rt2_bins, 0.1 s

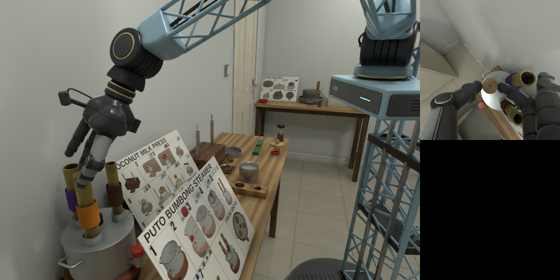R 878 401 352, 44 24 -86, 48 -88 0, 31, tips 0 -28 176, 30 106 172, 0 26 178, -30 94 176. Base. Camera 581 897 605, 4 -94 -34, -100 -4 -1

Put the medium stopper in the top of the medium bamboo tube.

0 128 128 137 128 128 127 191 128 125 128 128 130 127 128 131 128 128 132 126 128 128 128
